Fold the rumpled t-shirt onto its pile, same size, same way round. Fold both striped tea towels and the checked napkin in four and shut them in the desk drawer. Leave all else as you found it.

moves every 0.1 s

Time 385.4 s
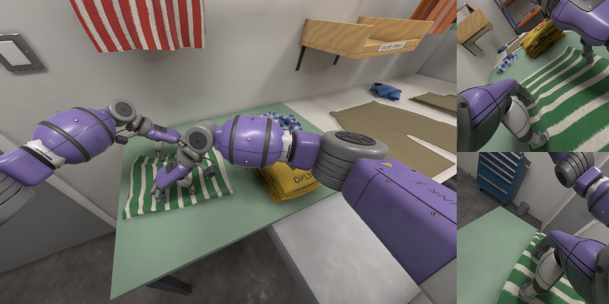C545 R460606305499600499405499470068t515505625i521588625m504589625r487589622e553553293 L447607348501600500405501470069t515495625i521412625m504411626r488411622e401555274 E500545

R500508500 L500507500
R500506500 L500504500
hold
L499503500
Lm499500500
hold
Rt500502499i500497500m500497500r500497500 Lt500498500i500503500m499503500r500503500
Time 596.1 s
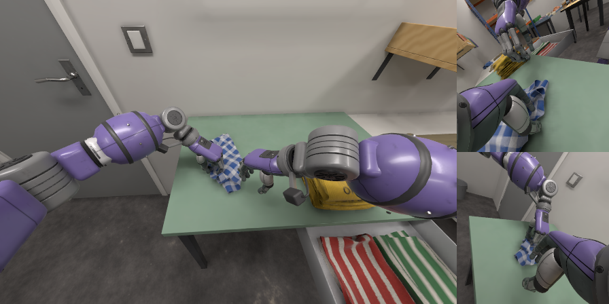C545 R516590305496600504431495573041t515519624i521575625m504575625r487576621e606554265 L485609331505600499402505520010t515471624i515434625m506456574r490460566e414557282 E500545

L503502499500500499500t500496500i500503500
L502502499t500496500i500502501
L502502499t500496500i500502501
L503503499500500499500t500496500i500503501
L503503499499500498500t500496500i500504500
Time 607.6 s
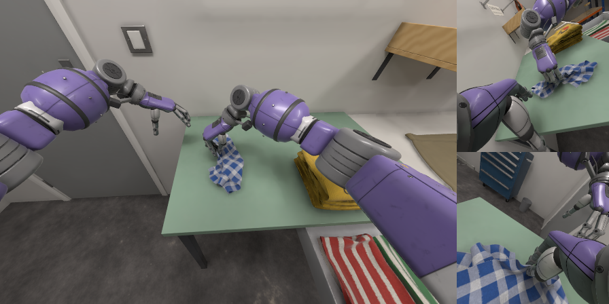C545 R488600347506600500400506499000t515540624i522552626m503550626r487547621e556552294 L447583361507600502407508463096t515512623i521394624m504394625r488393621e407542283 E500545

R505487500499502502500
R504489500500501502500
R502494500
R501497500
hold
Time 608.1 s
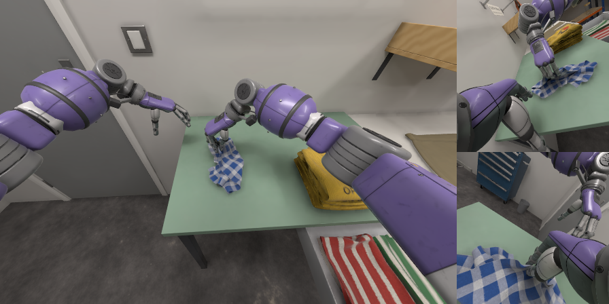C545 R490596347503600500400503501000t515540624i522552626m503550626r487547621e559551293 L447583361507600502407508463096t515512623i521394624m504394625r488393621e407543283 E500545

hold
hold
R503496501
R507492501e507493501
R511486501500501501500
R515483502
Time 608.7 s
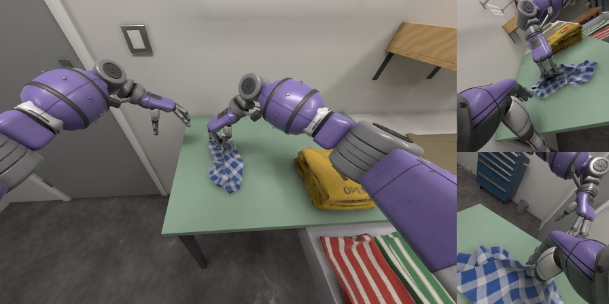C545 R492592347503600500400503501000t515540624i522552626m503550626r487547621e561549294 L447583361507600502407508463096t515512623i521394624m504394625r488393621e407542283 E500545

R518482503500501501500
R518483502500501501500
R520485502500501501500
R522487503500501501500
R523492503499501501500
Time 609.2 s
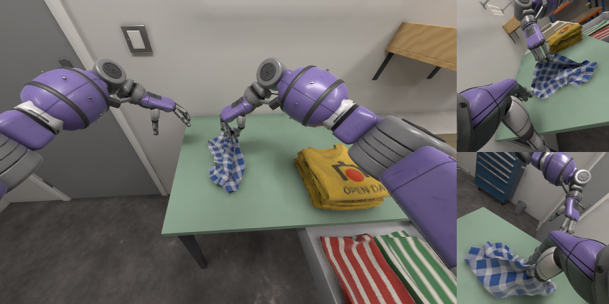C545 R504583348501600500400501503000t515540624i522552626m503550626r487547621e569546292 L447583361507600502407508463096t515512623i521394624m504394625r488393621e407542283 E500545

R524495504499502501500
R525499504500502501500
R525501504500502500500
R525503504500502500500
R524505504500503500500e513499495
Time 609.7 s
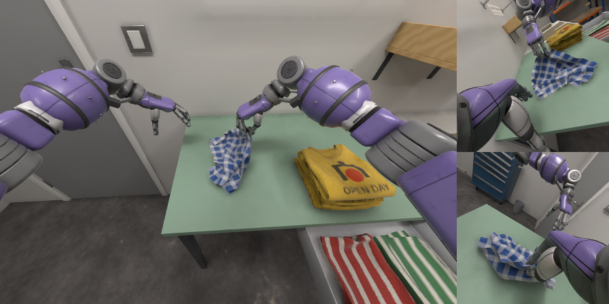C545 R517583350500600500400500507000t515540624i522552626m503550626r487547621e576546290 L447583361507600502407508463096t515512623i521394624m504394625r488393621e407542283 E500545

R524507504
R524506504500502500500
R523508504500502500500
R523509504500503500500
R522511504
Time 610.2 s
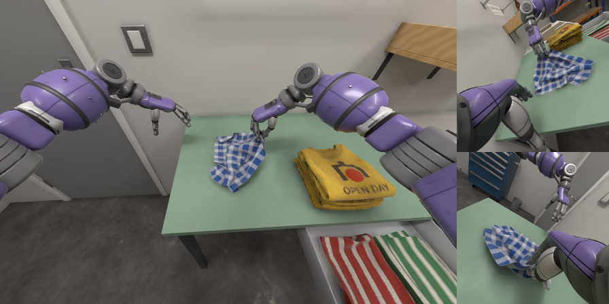C545 R528587352500600500401500511000t515540624i522552626m503550626r487547621e582547287 L447583361507600502407508463096t515512623i521394624m504394625r488393621e407542283 E500545

R522513504500502500500
R519515504
R518518503500501499500
R516519503500501499500
R515519503500502500500
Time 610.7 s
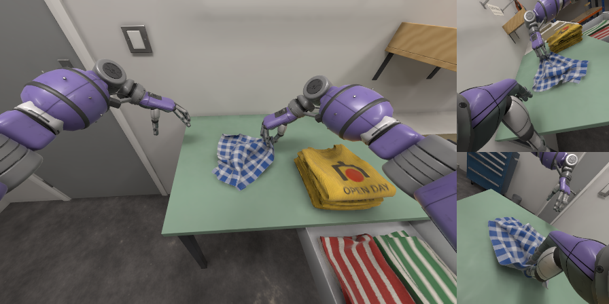C545 R539597354500600500401500514000t516540624i522552626m503550626r487547621e584550285 L447583361507600502407508463096t515512623i521394624m504394625r488393621e407542283 E500545

R512516503
R508511502
R504506501
hold
hold
hold
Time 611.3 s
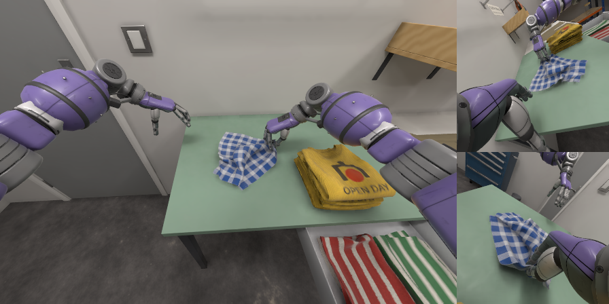C545 R542601355500600500401500514000t516540624i522552626m503550626r487547621e584552285 L447583361507600502407508463096t515512623i521394624m504394625r488393621e407542283 E500545

L504500502500497500500t500495501i500508501m500506500r500506500
L509500505500493500500t500489501i500514501m500512500r500512500
L514501507500488501500t500486501i500514500m500513500r500512500
L518501509500484501500t500486500i500512500m500513500r500512500
L520501510500483500500t500487500i500512500m500512500r500513500e501496502
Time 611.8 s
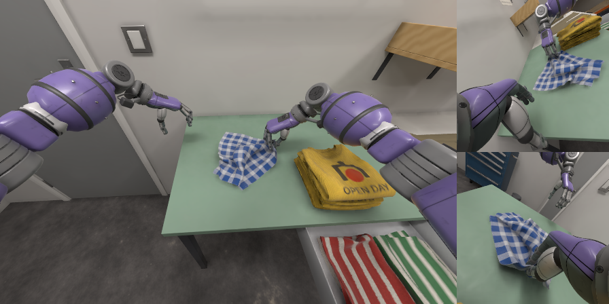C545 R542601355500600500401500514000t516540624i522552626m503550626r487547621e584552285 L451584364506600503413507451077t515500624i521409625m504406625r488405621e407543283 E500545

L520502510500483500500t500487500i500512500m500512500r500512500
L520502510500483500500t500493500i500505500m500510500r500511500
L521503509500483500500t500495500i500504500m500505500r500505500
L521503509500483501500t500497500m500503500r500503500
L520503509500483501500t500494500i500505500
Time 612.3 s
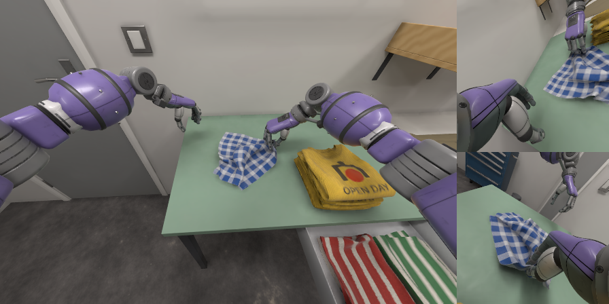C545 R542601355500600500401500514000t516540624i522552626m503550626r487547621e584552285 L463585369504600504435505425050t515486624i521422625m504421625r488421621e410541285 E500545

L521503509500483500500t500499500i500501500
L521504508500483500500t500494500i500504500m500502500
L521504508500483500500t500501500i500499500m500501500
L521504508500483500500e518495509
L521505507500483500500
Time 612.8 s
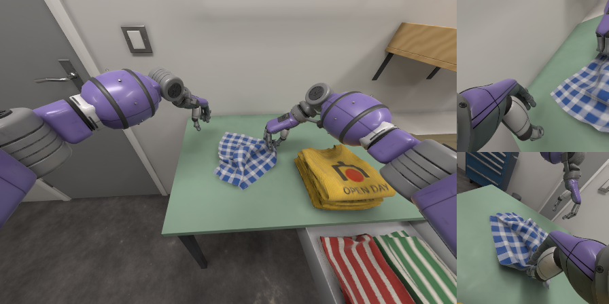C545 R542601355500600500401500514000t516540624i522552626m503550626r487547621e584552285 L474587374502600505461505408045t515483624i521424625m504423625r488421621e418539289 E500545

L521505507500483500500
L520507507500483500500i500499500
L521508507500483500500
L521510506500483500500
L521511506500483500500
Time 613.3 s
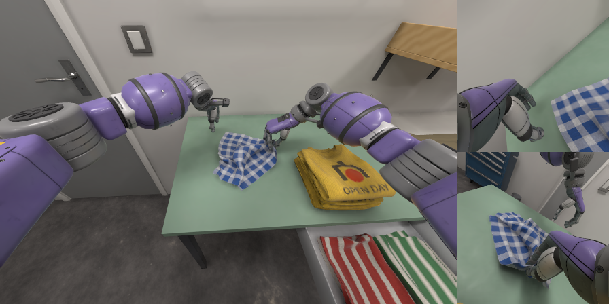C545 R542601355500600500401500514000t516540624i522552626m503550626r487547621e584552285 L485591377500600505491505401046t515484624i521422625m504423625r488421621e432540294 E500545

L520512506499483500500
L520513506499483500500
L521514506499483501500
L520513505500485501500
L517510504500488500500
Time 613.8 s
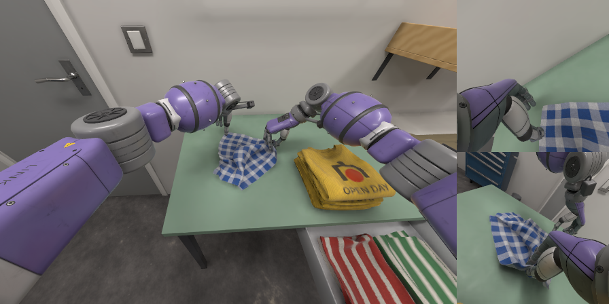C545 R542601355500600500401500514000t516540624i522552626m503550626r487547621e584552285 L495597380499600503519503402046t515484624i521422625m504423625r488421621e454543296 E500545

L511507503500491500500
L506504501
L502502500501498500500
hold
L500500500500500500500
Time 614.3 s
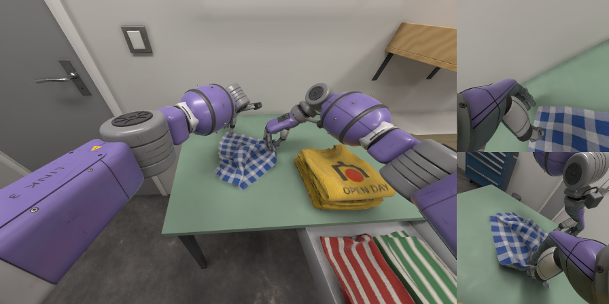C545 R542601355500600500401500514000t516540624i522552626m503550626r487547621e584552285 L499600381499600503530503405046t515484624i521422625m504423625r488421621e462544295 E500545

hold
hold
hold
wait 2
L500502500
L501505500
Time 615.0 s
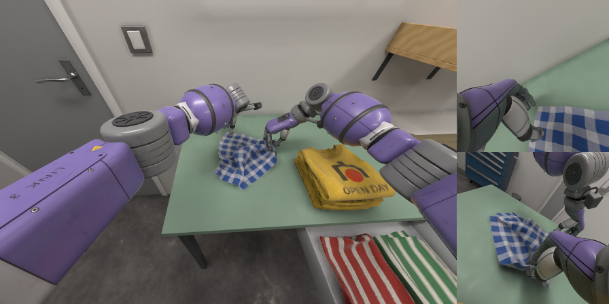C545 R542601355500600500401500514000t516540624i522552626m503550626r487547621e584552285 L499600381499600503530503405046t515484624i521422625m504423625r488421621e463544295 E500545

L502509500
L502511500
L501511500
L502511500
L502512500
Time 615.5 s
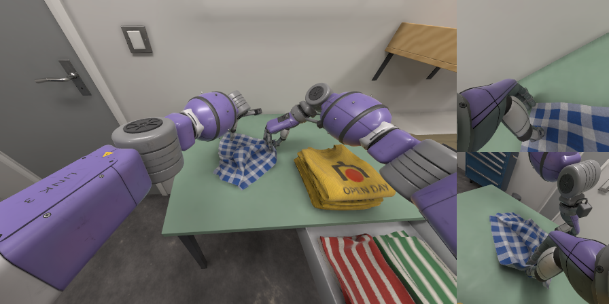C545 R542601355500600500401500514000t516540624i522552626m503550626r487547621e584552285 L500606381499600503530503405046t515484624i521422625m504423625r488421621e466546294 E500545

L502512500
L501509501
L502506501
L501504500
hold
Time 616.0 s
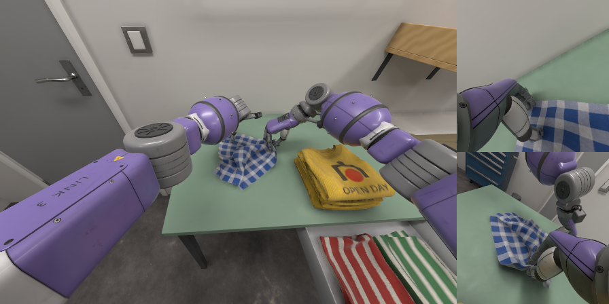C545 R542601355500600500401500514000t516540624i522552626m503550626r487547621e584552285 L501609382499600503530503405046t514484624i521422625m504423625r488421621e470548293 E500545

hold
L500504499t501498500i500503500m500502500r500503500
L500504498t501495500i500505500m500505500r500505500
L501504498
L501503498501500501500i500505500m500504500r500505500
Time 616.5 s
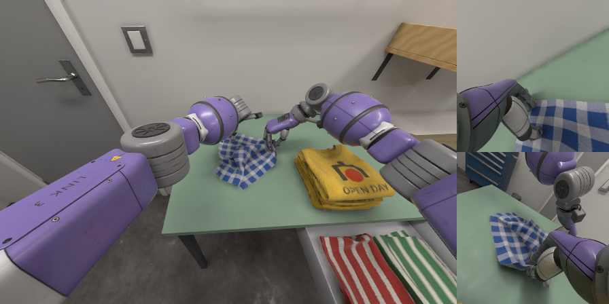C545 R542601355500600500401500514000t516540624i522552626m503550626r487547621e584552285 L501609381499600503530503405039t514481624i521427625m504427625r488426621e469548293 E500545

L500503498t501496500i500505500m500504500r500505500
L500504498i500505500m500504500r500505500
L500504498t501497500i500505500m500504500r500505500
L500504498t501497500i500505500m500504500r500505500
L500503498501500500500t501497501i500505500m500504500r500505500
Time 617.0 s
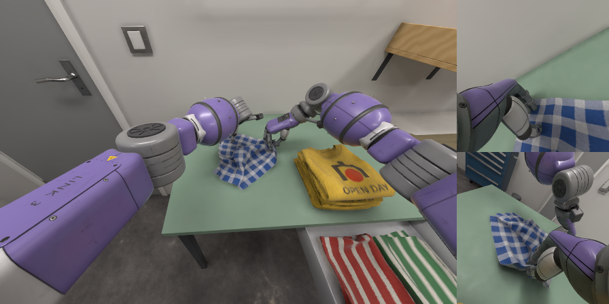C545 R542601355500600500401500514000t516540624i522552626m503550626r487547621e584552285 L501609380499600503530504405028t514477624i521435625m504433625r488434621e466548293 E500545

L500503498t501497501i500505500m500504500r500505500
L500504498t501497500i500505500m500504500r500505500
L500504498t501495500i500505500m500504500r500505500
L500504498501499501500t501495500i500505500m500504500r500505500
L500504498i500505500m500504500r500505500e496498500
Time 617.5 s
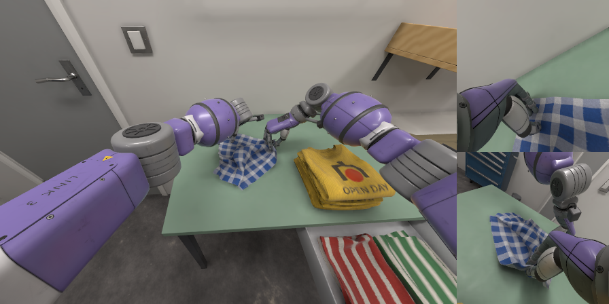C545 R542601355500600500401500514000t516540624i522552626m503550626r487547621e584552285 L502609379498600505530505405018t513473624i521441625m504439625r488440622e464549294 E500545

L500504498t502495500i500505500m500505500r500505500
L499504498501500500500t502495500i500506500m500505500r500505500
Lt502495500i500506500m500505500r500505500
L499504499501500501500t501495500i500506499m500505500r500505500
Lt501494500i500506498m500505500r500505500
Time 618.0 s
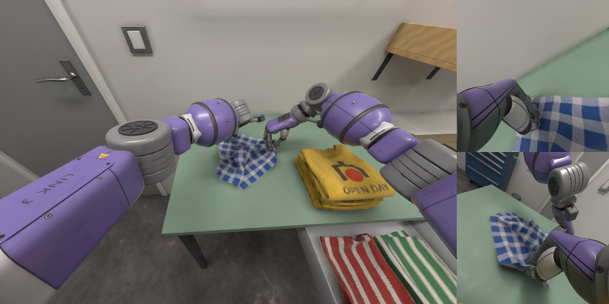C545 R542601355500600500401500514000t516540624i522552626m503550626r487547621e584552285 L502608378498600506530507405004t514468624i521451625m504447625r488449622e462548294 E500545

Lt501494500i500504499m500505500r500505500
Lt501494500m500505500
Lt501494500m500505500
Lt501493500
Lt501492500
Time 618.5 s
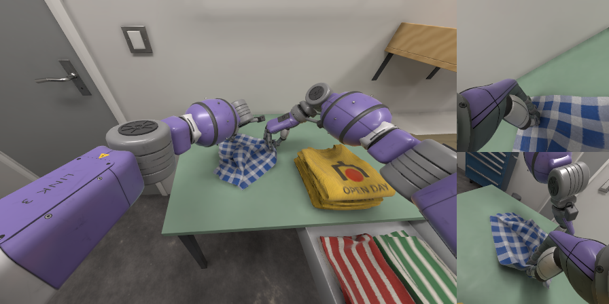C545 R542601355500600500401500514000t516540624i522552626m503550626r487547621e584552285 L502608378498600506530507405000t514463625i521452625m504453626r488453622e462548294 E500545

Lt501491499
Lt501491499i499500500
Lt502481493i498508497m500505497
Lt504469486i498516493m501509495
Lt505460479i497523488m501511493
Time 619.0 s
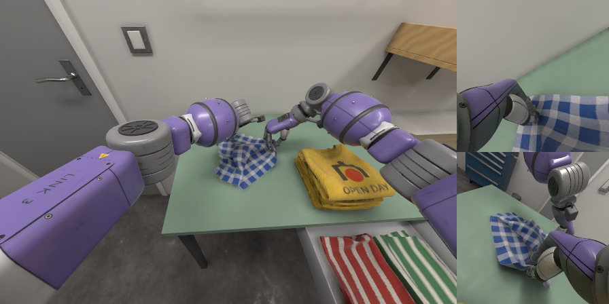C545 R542601355500600500401500514000t516540624i522552626m503550626r487547621e584552285 L502608378498600506530507405000t514458625i520451625m506453626r488453622e462548294 E500545

L499501500500501500500t506461480
L499497499
L499491498501502500500t506463481i497521489
L500486497501503500500
L500485497500504500500
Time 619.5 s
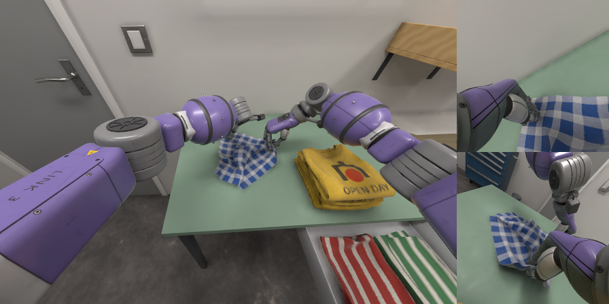C545 R542601355500600500401500514000t516540624i522552626m503550626r487547621e584552285 L502604377498600507526507404000t513455625i522451625m504453626r488453622e458546295 E500545

L500485497500504500500
L500485497500504500500t502502500i500498501m500497500r500496500
L500486497500503500500t501503500
L500489498499503500500t500502499i500498500m499497500
L500492499t500500499
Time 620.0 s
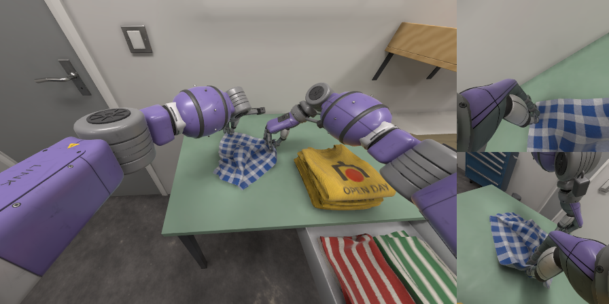C545 R542601355500600500401500514000t516540624i522552626m503550626r487547621e584552285 L502598376498600507520507402000t514459625i522449626m503449626r488449622e453543296 E500545

L501496499500501500500t500497499i500501500m499500500
Lt501495498i500503499m500501499
Lt502489496i500507497m501503498
Li499506498
Lt501496499i499502500m501501500
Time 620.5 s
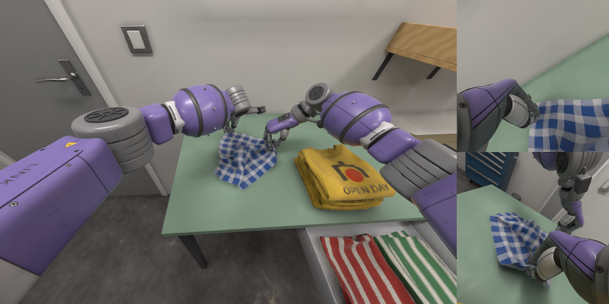C545 R542601355500600500401500514000t516540624i522552626m503550626r487547621e584552285 L502597375498600507520507402000t514456623i522449626m504450625r488449622e452542296 E500545

hold
Lt501497499
Lt501498499i500501499
hold
hold
Lt501497499
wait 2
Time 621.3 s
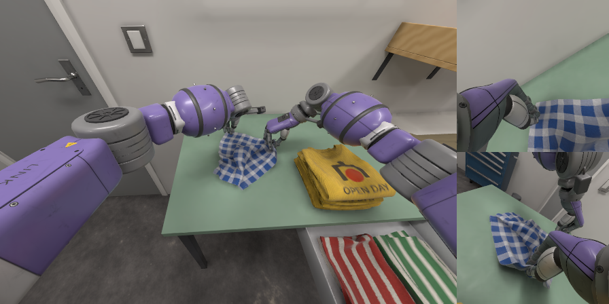C545 R542601355500600500401500514000t516540624i522552626m503550626r487547621e584552285 L502597375498600507520507402000t513459624i522451625m504450625r488449622e452543296 E500545

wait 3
Li501498501
hold
hold
Lt500497499
Li500501499
Lt500497499
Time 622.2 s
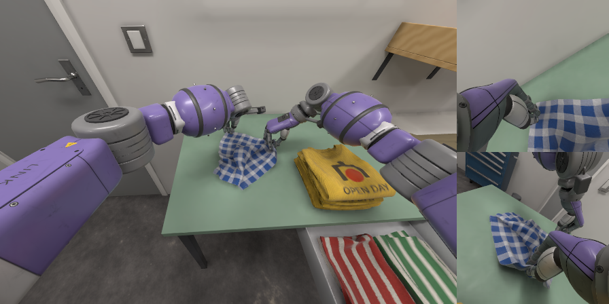C545 R542601355500600500401500514000t516540624i522552626m503550626r487547621e584552285 L502597375498600507520507402000t514458624i523449626m504450625r488449622e452542296 E500545

hold
hold
Li500499500
hold
hold
hold
hold
Lt500497499
Li500498500
hold
hold
hold
hold
hold
hold
hold
hold
hold
hold
hold
Li501498500
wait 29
Lt500497499i501497501
L500501501t500501500i501493502m500497500r499497500
L500502502t500514501i501482503m500489501r499488501
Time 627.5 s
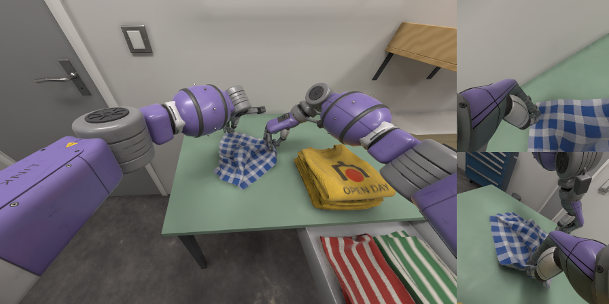C545 R542601355500600500401500514000t516540624i522552626m503550626r487547621e584552285 L502597376498600507520507402000t513459624i523448626m504448625r487448622e452543296 E500545

L500503502499499500500t499527501i502473502m500478501r500478501
L500503503t500528500i500475500m500477500r500477500
L500503503499499500500i499482498m500485499r501485499
L499503503t501508499i498491497m500489499r500490499
L500503503499499500500t501502500
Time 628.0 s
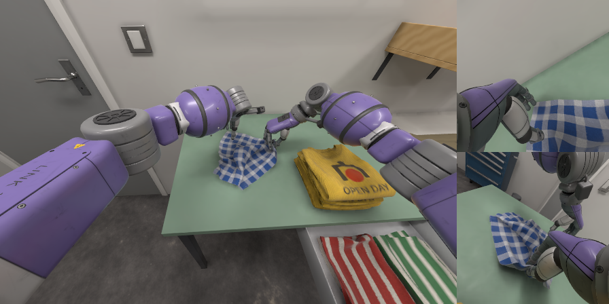C545 R542601355500600500401500514000t516540624i522552626m503550626r487547621e584552285 L502599377498600505521506402052t513488624i522420626m504422625r488421622e455543296 E500545

L500503503t501500500i499499499
L500503503499499499500t501499500
L499504503
L500504503499499500500t501499500i499501500
L500503503
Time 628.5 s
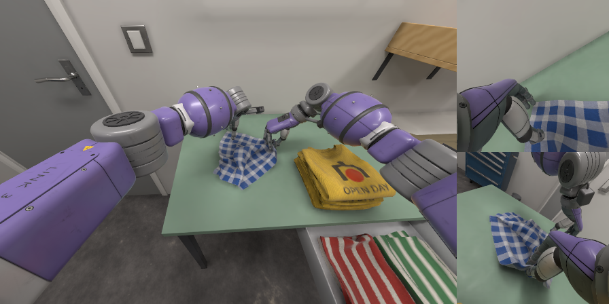C545 R542601355500600500401500514000t516540624i522552626m503550626r487547621e584552285 L502601379499600503523504403053t514487624i521420625m504420625r487420622e458544295 E500545

L500503503499500500500
L499504503499499500500
L500504503
L500503503499499500500
L500503503
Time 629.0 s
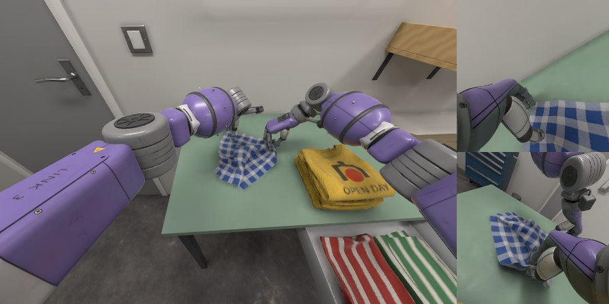C545 R542601355500600500401500514000t516540624i522552626m503550626r487547621e584552285 L502602380499600502524502403052t515487624i521420625m504420625r487420622e463544295 E500545

L500503503499499499500
L500503503
L500502502
hold
hold
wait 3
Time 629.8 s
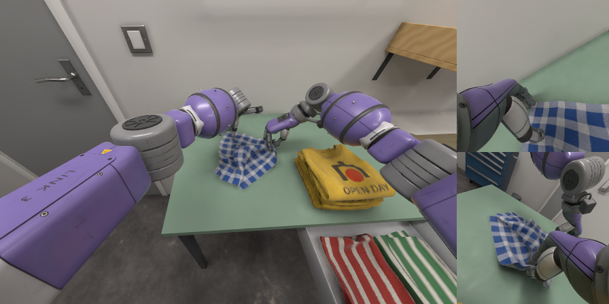C545 R542601355500600500401500514000t516540624i522552626m503550626r487547621e584552285 L502604381500600501525501403052t515487624i521420625m504420625r487420622e466545294 E500545

L499499501
hold
hold
hold
L500504500
L501509500
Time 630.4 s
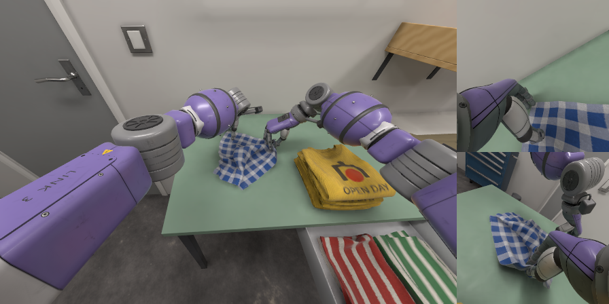C545 R542601355500600500401500514000t516540624i522552626m503550626r487547621e584552285 L501604381500600501525501403052t515487624i521420625m504420625r487420622e466545294 E500545

L501511501
L501510501
L500510500
L500509500
L500506500
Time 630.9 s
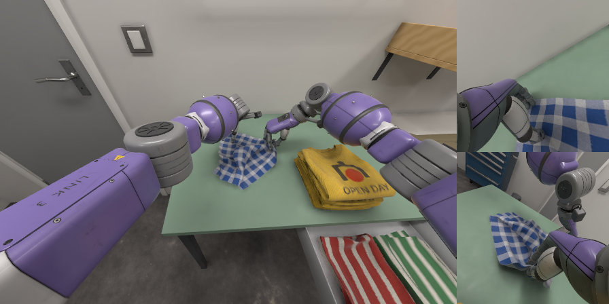C545 R542601355500600500401500514000t516540624i522552626m503550626r487547621e584552285 L502609382500600501525501403052t515487624i521420625m504420625r487420622e470547293 E500545

L501504500
Li500499500
hold
Lt501497500i500503500m500502500r500503500
Lt501491500i500505500m500508500r500505500
Lt501489500m500510500r500505500
